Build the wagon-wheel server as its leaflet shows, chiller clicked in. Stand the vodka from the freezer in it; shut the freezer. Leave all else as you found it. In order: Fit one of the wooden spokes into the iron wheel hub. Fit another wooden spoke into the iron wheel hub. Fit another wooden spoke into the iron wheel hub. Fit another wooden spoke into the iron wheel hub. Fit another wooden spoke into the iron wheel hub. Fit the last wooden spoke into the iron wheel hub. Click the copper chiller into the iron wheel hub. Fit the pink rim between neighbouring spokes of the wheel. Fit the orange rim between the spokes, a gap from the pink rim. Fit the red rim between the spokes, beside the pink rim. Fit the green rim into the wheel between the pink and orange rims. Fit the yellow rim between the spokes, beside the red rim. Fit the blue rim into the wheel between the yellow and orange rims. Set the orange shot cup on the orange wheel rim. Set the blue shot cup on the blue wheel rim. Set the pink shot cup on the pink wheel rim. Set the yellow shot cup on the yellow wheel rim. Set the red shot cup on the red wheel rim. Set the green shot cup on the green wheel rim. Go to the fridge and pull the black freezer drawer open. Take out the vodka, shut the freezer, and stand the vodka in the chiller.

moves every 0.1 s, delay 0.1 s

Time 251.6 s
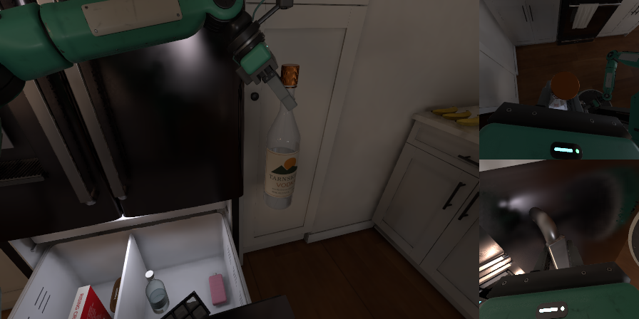C531 R506675291452548574513587452033e621640226 L528535361564577493490500401028e408510329 E517532

hold
R494494508
R491494519
R487494535
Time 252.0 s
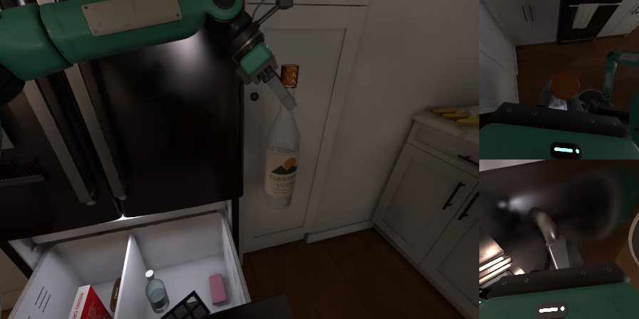C531 R505675293452548573513587452033e621641227 L528535361564577494490500401028e407510330 E517532

R484495546
R482495555e483497546 L497497500
R482495557e481495548
R482496557
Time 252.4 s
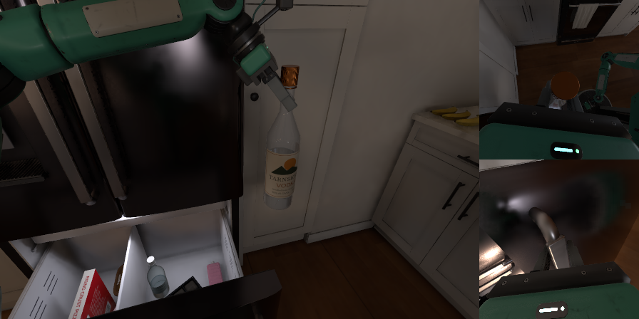C531 R500675312452548573513586451033e616641241 L528536361564577493490500401028e407510330 E517532

R482496555
R483496554
R483497554
R483497554
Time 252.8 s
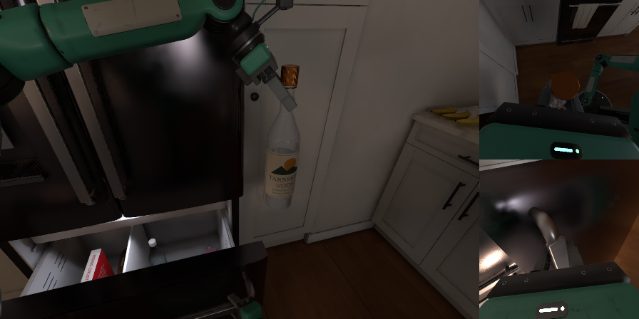C531 R494675337451548573513586451033e607638259 L528535361564577493490500401028e407510330 E517532

R483497554e474487536
R483497554
R484498554
R484498553
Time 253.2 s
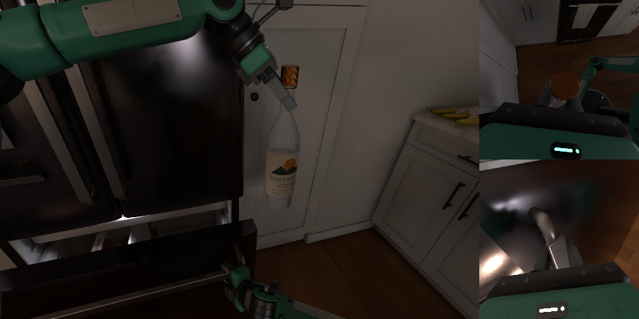C531 R487675361451548573512586451033e596632276 L528535361564577493490500401028e407510330 E517532

R484498552
R485498550
R487499546
R489499536
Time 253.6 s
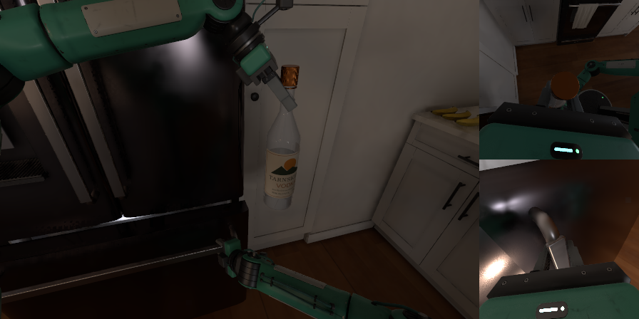C531 R481675385451548573512587452033e581624289 L528535361564577493490500401028e407510329 E517532

R492499527
R494499518
R496499513
R496499512
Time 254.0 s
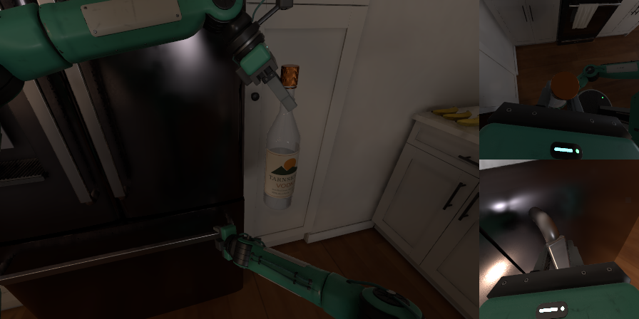C531 R478675398450547573512587452033e569617296 L528535361564577493490500401028e408510329 E517532

R497499510
R498498506
hold
hold
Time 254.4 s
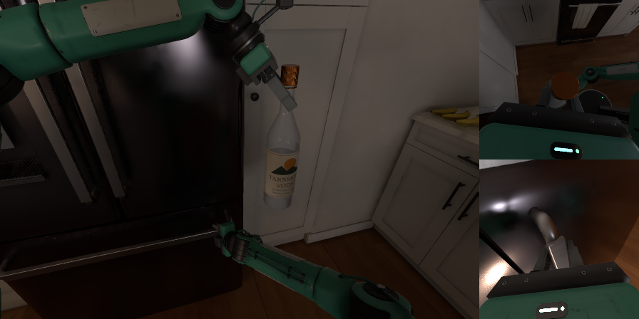C531 R477675401451547573512587452033e565615298 L528535361564577494490500401028e408510330 E517532

hold
R498498505500501500529
hold
R498499503
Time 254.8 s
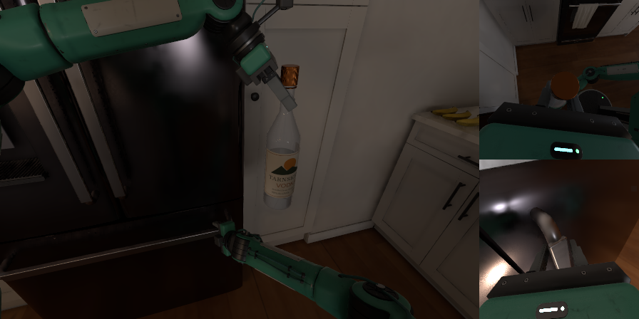C531 R477675402451547573512587452054e565615298 L528535361564577493490500401028e408510329 E517532

R501498499500500500500
R502497496
R507494488
R513489479
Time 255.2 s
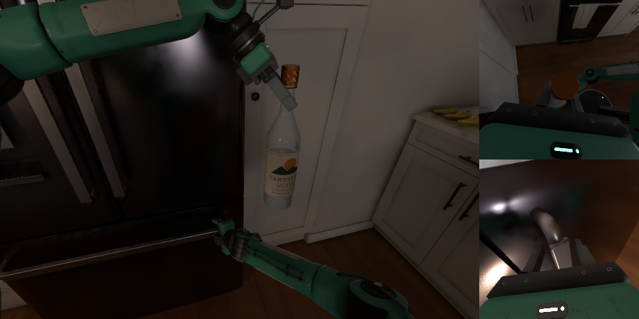C531 R477675401451547573512587452062e564614298 L528535360564577493490500401028e408510329 E517532

R524483471501500501500
R533478467502499502500
R546477473504498503500
R554479481506498504500 L500496498
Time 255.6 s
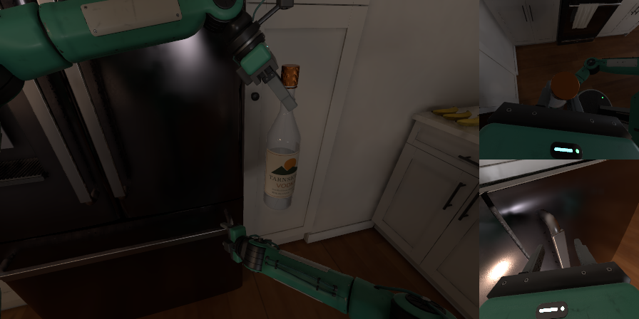C531 R488667389450545574511588453062e583618293 L528535360564577493490500401028e408510329 E517532

R558482486507498505500
R559482488507497506500
R559481489507497506500
R558480489507498505500
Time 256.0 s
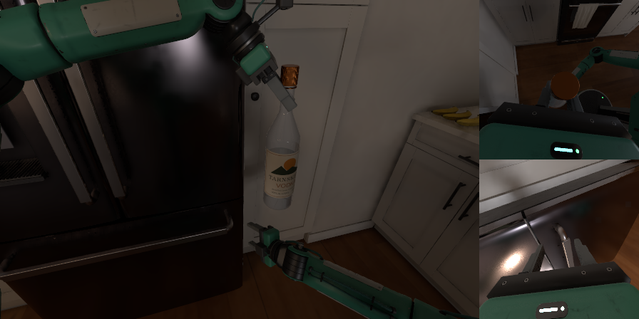C531 R513660384445534576505592462062e607619281 L528535361564577493490500401028e408510329 E517532

R557476489507497505500
R556472489506497505500
R553468488505497504500
R549464488505496504500
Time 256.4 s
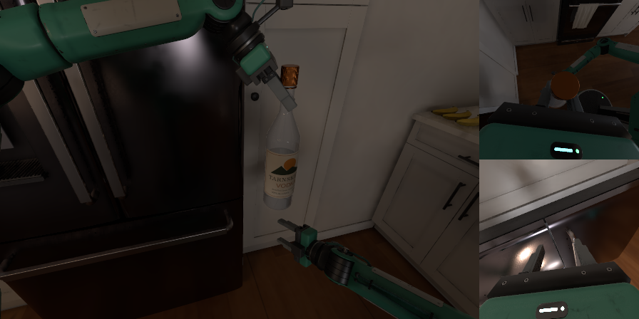C531 R538649379440523577500596471062e625616267 L528535361564577493490500401028e407510329 E517532

R545460489504495503500
R543456488503495502500
R539452489502495502500
R534450489501495501500
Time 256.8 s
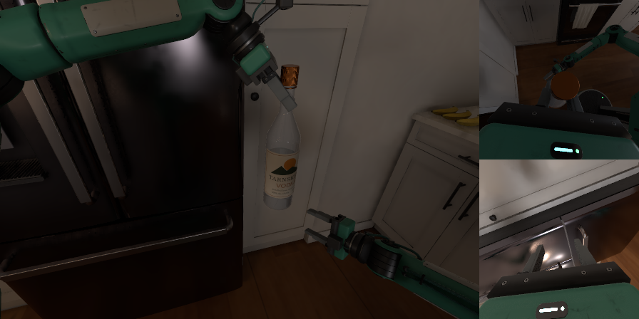C531 R558632374434517573498597476062e641601258 L528535361564577493490500401028e407510329 E517532

R530447489501494500500
R527445489501494500500
R526444490500494501500
R526445490500494501500
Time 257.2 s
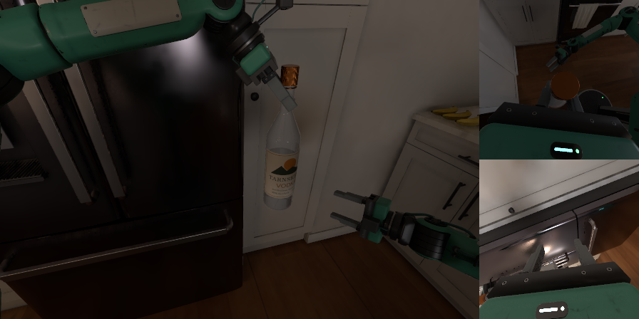C531 R571609370428515568499597477062e651579252 L528535361564577494490500401028e407510329 E517532

R524448490501494500500
R521453491501495500500
R515464493500496500500
R510476495
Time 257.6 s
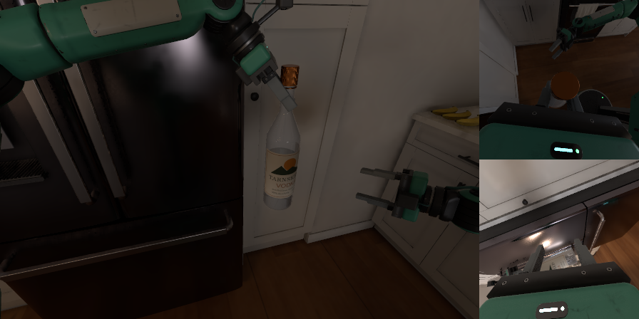C531 R581588366423514562500598478062e655563246 L528535361564577494490500401028e407510329 E517532

R505487497500499500500
hold
hold
hold
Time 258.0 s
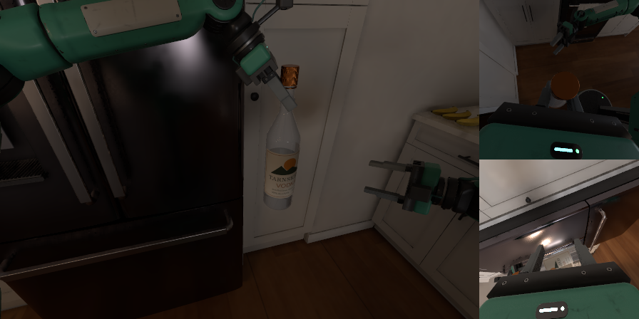C531 R583583366422515561501597478062e655559244 L528535361564577493490500401028e407510329 E517532

hold
hold
R498499499
hold
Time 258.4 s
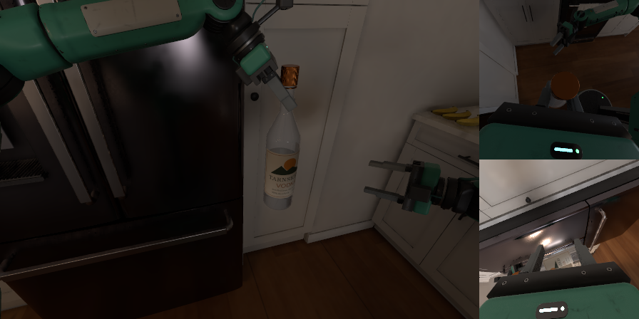C531 R583583366422515561501597478062e655559244 L528535361564577493490500401028e407510329 E517532

hold
hold
B500499499
B501494494
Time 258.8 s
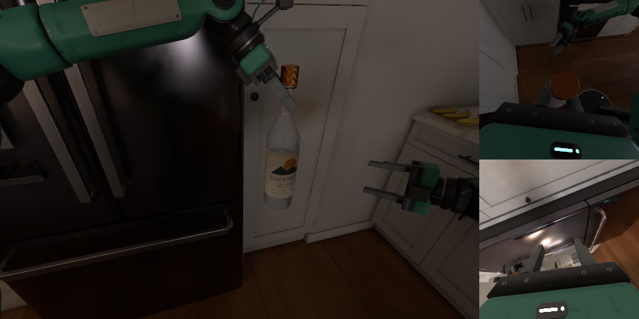C531 R583583366422514561501597478062e655559244 L528535361564577493490500401028e407510329 E517532

B503488488
R501499498 B504481481
B505475475
B506469469
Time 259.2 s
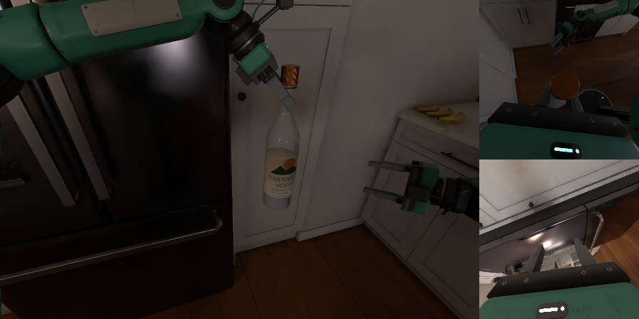C531 R583583366422515561501597478062e654559246 L528536361564577493490500401028e405510328 E517532

B507464464
B508458458
B508453452
R502499498 B509449448
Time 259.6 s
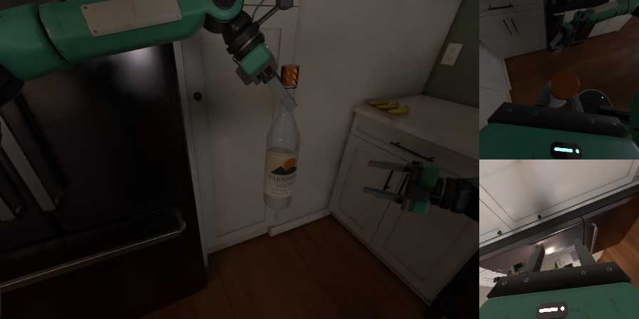C531 R583583366422515561501597478062e653559247 L528535361564577493490500401028e403510328 E517532

L501496497500499499500 B509444443
B510440440
B510437436
B511434433
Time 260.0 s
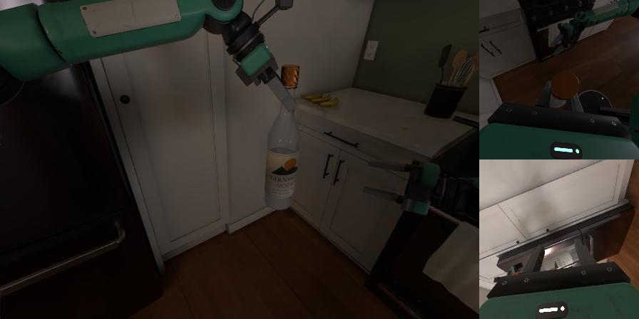C531 R583583366422515561501597478062e651559248 L528536360564576494491500400028e401510327 E517532

B511432431
B511430429
B511429428
B511428428
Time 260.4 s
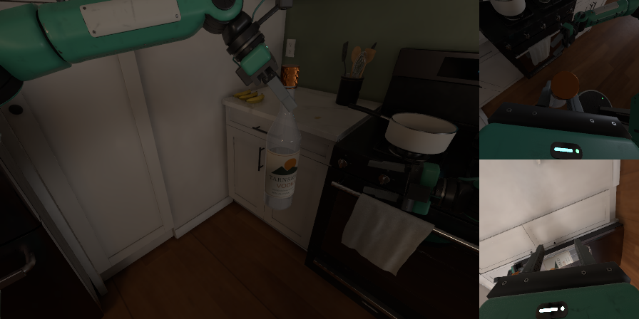C531 R583584365422515561501597478062e650559248 L528536360564577494491500400028e400510326 E517532

B511427427
B511428428
B511429429
B510431431
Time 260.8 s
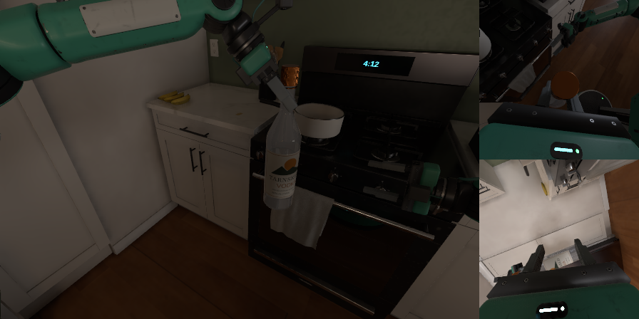C531 R583584365422514561501597478062e650559248 L528536360564577494490500400028e400510326 E517532

B510433432
B510437436
B510440439
L495496499 B510444442
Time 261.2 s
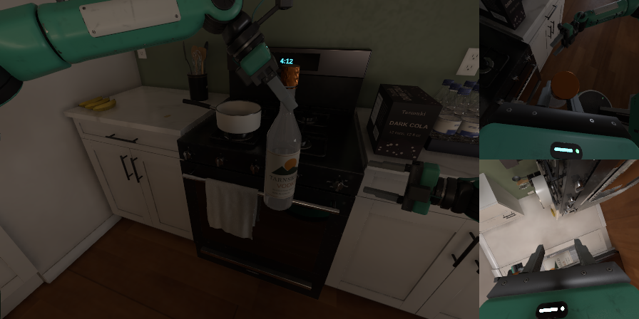C531 R583583365422514561501597478062e651559248 L528535360564577494490500400028e400510327 E517532

B509448447
B508453453
B507457457
B507463462
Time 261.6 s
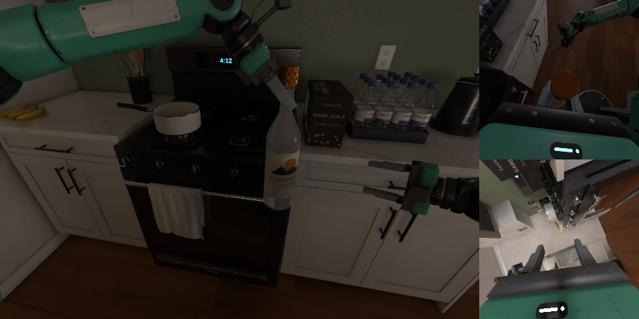C531 R582583366422514561501597478062e652559247 L528536360564577494491500400028e402510328 E517532

B506469468
B505475474
B504481480
B503487487
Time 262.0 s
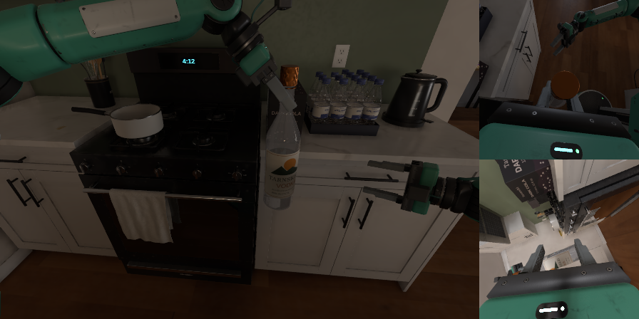C531 R582584366422514561501597478062e653559246 L528536361564577494491500400028e404510328 E517532

B501493494
B502497496
B505496492
B510492485
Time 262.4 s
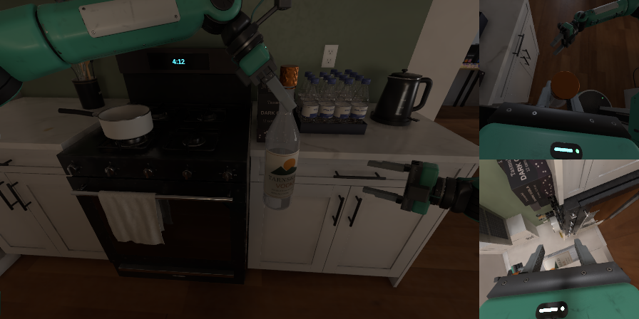C531 R583583366422515561501597478062e655559245 L528535361564577494491500400028e406510329 E517532

B515486477
B520481469
B525477462
B529473456
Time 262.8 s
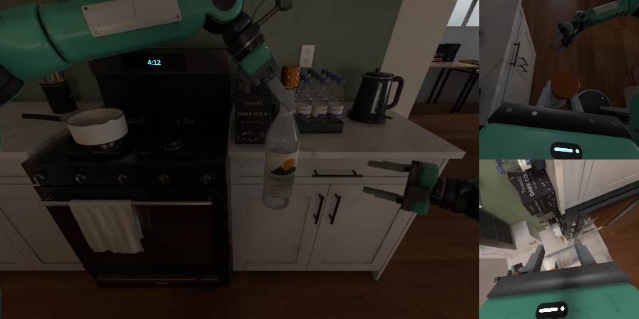C531 R583583366422515561501597478062e654559246 L528536361564577494491500400028e404510327 E517532

B532469449
B536465442
B539462437
B542458433
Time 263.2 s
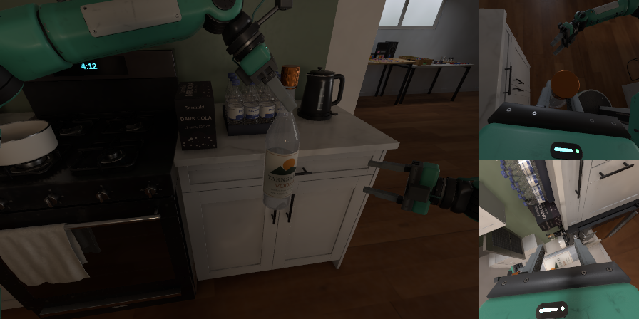C531 R583583366422515561501597478062e653559247 L528535361564577494491500400028e402510325 E517532

B545455428
B547453424
B548451420
B549449418
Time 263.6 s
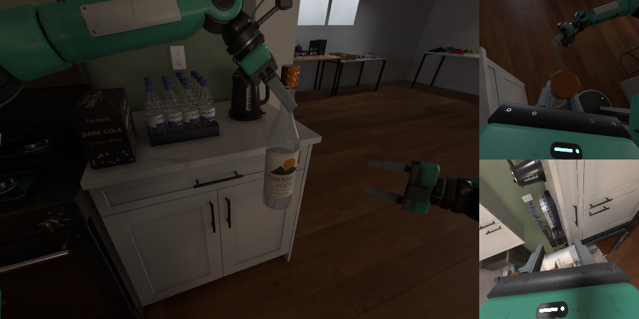C531 R583583366422515561501597478062e651559247 L528536361564577494491500400028e401510324 E517532

B550449418
B551449418
B551449417
B550449418
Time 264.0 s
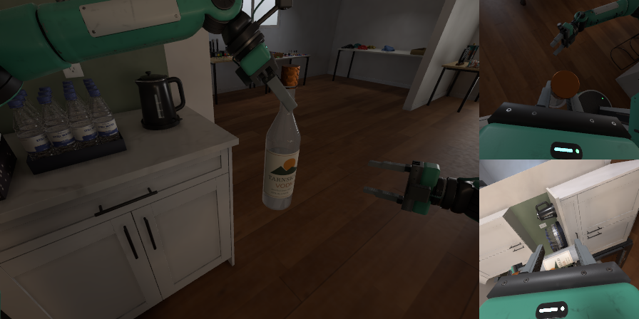C531 R583583365422515561501597478062e651559247 L528535360564576494491500400028e400510324 E517532

B549450419
B548451421
B546453425
B544455428
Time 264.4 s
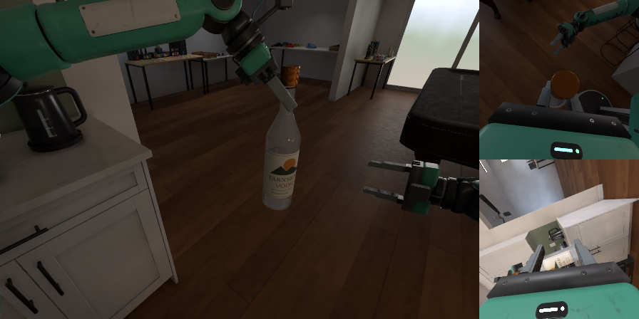C531 R583583365422515561501597478062e651559246 L528536360564577494490500400028e400510324 E517532

B542459432
B539462437
B536465443
B532469449
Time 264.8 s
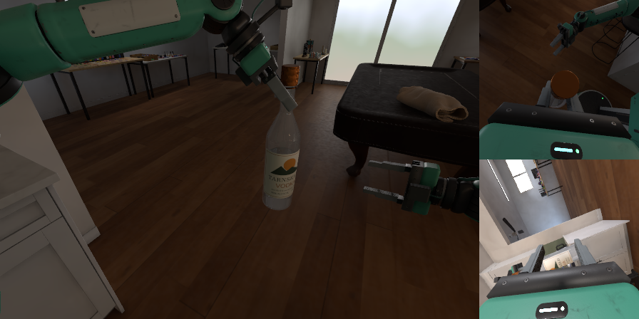C531 R583583365422514561501597478062e652559246 L528536360564576494490500400028e401510325 E517532

B528474456
B523478462
B519482470
B515486477
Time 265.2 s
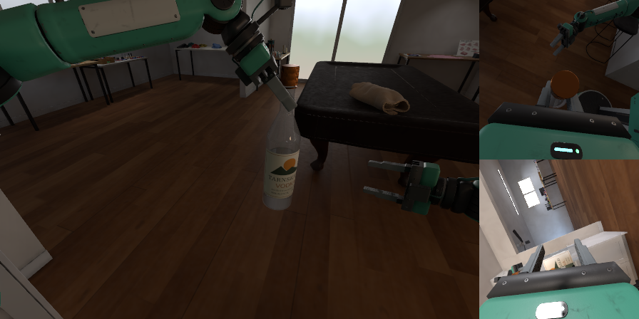C531 R582584365422514561501597478062e653559245 L528536360564577494491500400028e403510327 E517532

B510491485
B505496492
B502499497
B505500497
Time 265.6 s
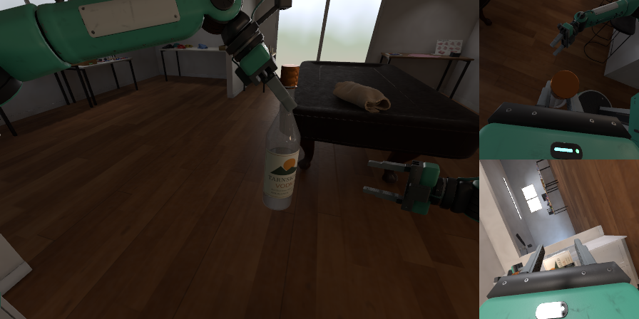C531 R582584366422514561501597478062e654559244 L528536360564577494491500400028e406510329 E517532

B510499493
B515498489
B520497485
B525497481
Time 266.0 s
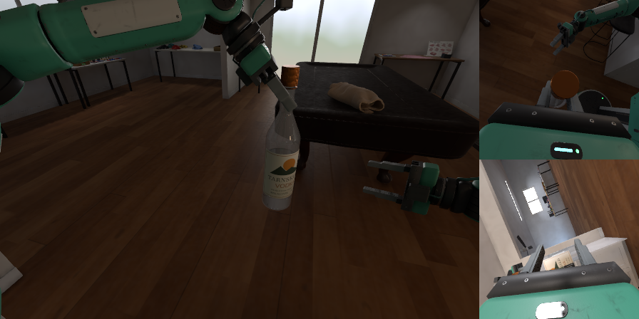C531 R583584366422515561501597478062e655559245 L528536361564577494491500400028e406510328 E517532

B529497478
B533496475
B537495472
B541494469
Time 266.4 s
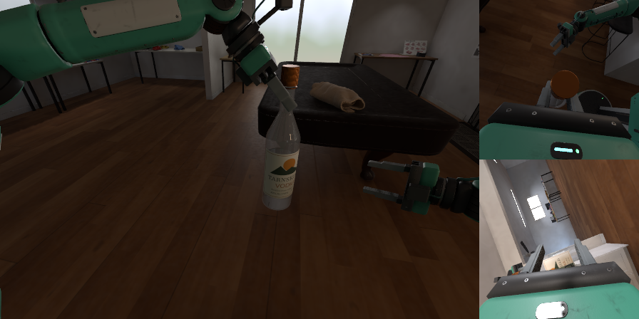C531 R583583366422515561501597478062e654559245 L528535361564577494491500400028e405510327 E517532

B545493466
B548493463
B551493461
B553492459
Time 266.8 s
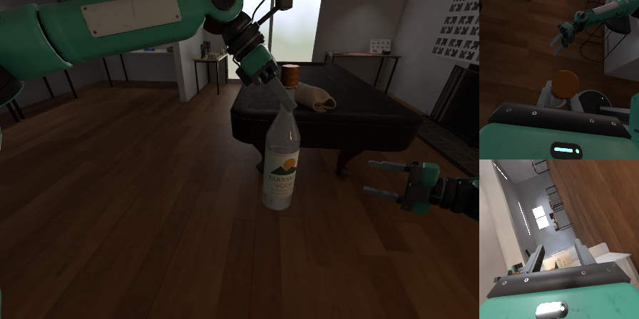C531 R583583366422515561501597478062e655559245 L528536361564577494491500400028e407510329 E517532

B556491457
B558491456
B559491454
B560491454
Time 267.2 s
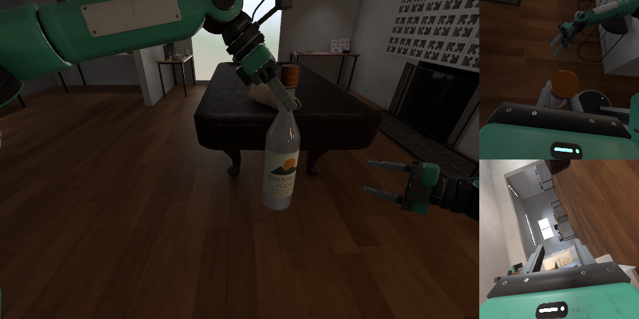C531 R583583366422515561501597478062e653559244 L528535361564577494491500400028e404510325 E517532

B561491453
B562490452
B562490452
B562490453
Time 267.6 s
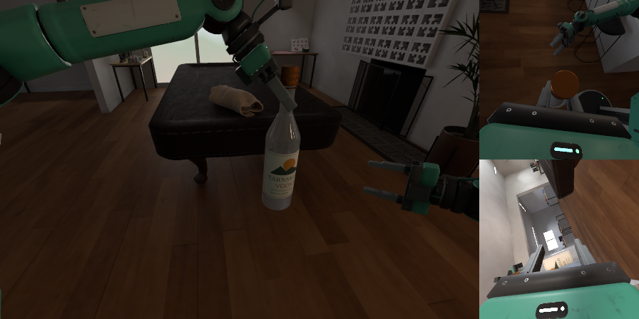C531 R583583366422515561501597478062e654559244 L528535361564577494491500400028e404510324 E517532

B561491454
B560491454
B558491455
B556491457
